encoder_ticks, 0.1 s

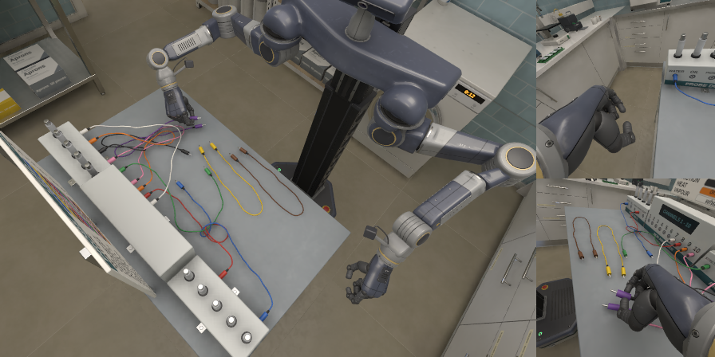R joints 95 72 -94 85 117 -83 -53, 340 -363 56, -30 30 -91, 67 74 3, 2, tips 18 34 106, 19 58 108, 7 45 63, -10 41 57, -22 41 52. L joints 101 97 -103 114 69 -35 69, 438 401 130, 24 -34 -91, -82 -58 0, 10, tips 17 -29 106, 18 -64 108, 7 -44 74, -10 -40 66, -21 -39 60. Torso joints 577. Base. Camera 745 274 982, -40 -26 -88, -68 73 10
3127,2865,982,3013,3383,1104,1440,2,18,34,106,19,58,108,7,45,63,-10,41,57,-22,41,52,3192,3156,872,3341,2839,1654,2837,10,17,-29,106,18,-64,108,7,-44,74,-10,-40,66,-21,-39,60,577,0,0,2048

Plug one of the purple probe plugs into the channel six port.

3160,2867,982,3077,3381,1187,1541,0,18,37,104,20,53,105,7,45,63,-10,42,56,-21,41,51,3192,3156,872,3341,2839,1653,2837,10,17,-29,106,17,-65,107,7,-44,74,-10,-40,66,-22,-39,60,577,0,0,2048
